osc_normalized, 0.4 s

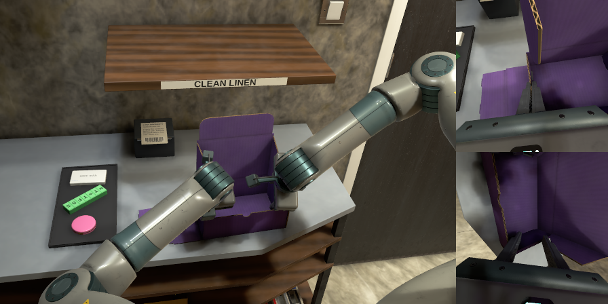R 646 -111 65, 56 -23 -80, 73 -32 61, 57. L 689 87 19, 51 -10 -86, -19 -98 0, 2. Base. Camera -70 409 827, 72 -37 -59, -42 -90 6

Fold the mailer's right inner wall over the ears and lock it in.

[-0.023, 0.162, 0.019, 0.211, -0.007, -0.050, 0.56, -0.002, -0.001, 0.002, 0.000, 0.000, 0.000, 1.00, 0.000, -0.001, -0.001]
